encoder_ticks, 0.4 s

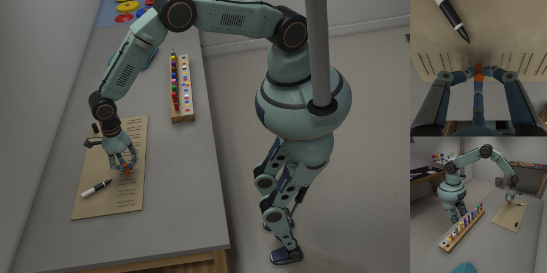R joints -18 54 75 -3 45 139, 565 196 835, 0 0 -100, -48 -88 0, 12, tips 0 -13 145, 13 7 146, -13 7 146. Torso joints 300. Base. Camera 226 1161 1720, 4 -77 -64, -99 5 -13
1838,2662,2903,2017,2563,3632,12,0,-13,145,13,7,146,-13,7,146,300,0,0,2048

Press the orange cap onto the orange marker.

1913,2587,2959,2036,2581,3544,18,0,10,131,-18,-10,121,18,-10,120,300,0,0,2048
